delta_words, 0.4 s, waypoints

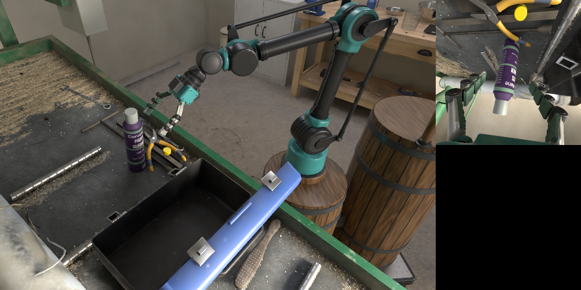R -204 560 797, -68 64 -35, 55 15 -82, 96. Camera 1707, 0 64 77, 100 1 0

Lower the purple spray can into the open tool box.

R left 39 down 32 near 20 close 10
